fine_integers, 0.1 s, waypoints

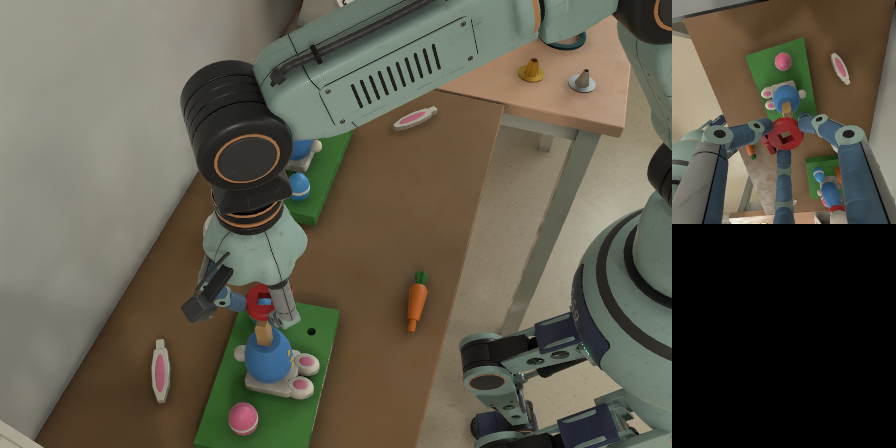R 492 129 194, 0 0 -100, 50 -87 0, 36, tips 0 -23 146, 23 14 147, -24 14 146. Base. Camera 434 507 807, -3 -61 -79, -100 5 0
49240,12897,19408,-30340,-8131,42,3585,0,-2327,14627,2302,1368,14664,-2400,1390,14641,0,0,0

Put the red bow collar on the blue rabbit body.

49661,12941,17763,-31047,-4918,-90,2137,0,-1240,14195,836,613,14062,-965,585,14107,-68,-22,-2
